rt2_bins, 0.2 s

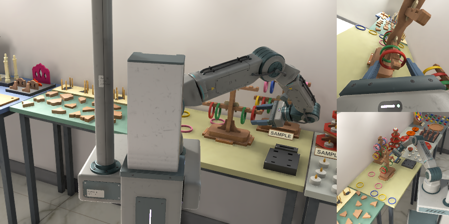R 478 -371 129, 46 84 -30, 82 -28 50, 75. Base. Camera -1018 -86 692, 93 6 -36, 8 -100 4

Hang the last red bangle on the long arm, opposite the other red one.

0 130 134 123 128 128 128 89 128 128 128
